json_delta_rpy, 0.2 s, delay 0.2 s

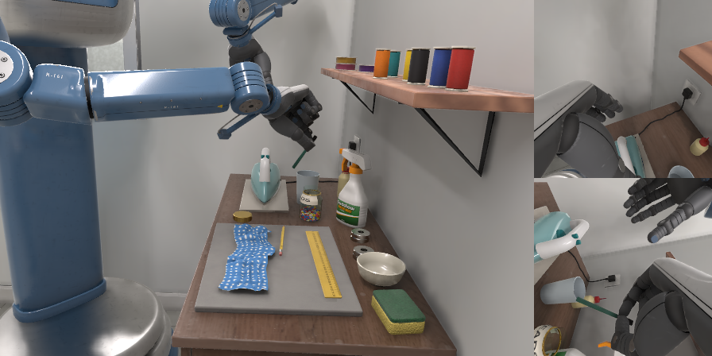R 622 343 195, 41 62 -67, -60 74 31, 0, tips 24 54 154, 26 75 157, 9 64 89, -15 61 80, -31 59 73. L 427 411 273, 38 17 -91, 65 -75 13, 136, tips 21 15 175, 30 -148 177, 6 -149 178, -18 -150 173, -40 -147 146. Camera 1187 -513 401, -61 74 -28, 76 65 4

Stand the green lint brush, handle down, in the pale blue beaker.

{"right": {"position": {"x": -11.2, "y": 25.3, "z": 0.5}, "rotation": {"roll": -0.1, "pitch": -4.6, "yaw": 7.1}}}
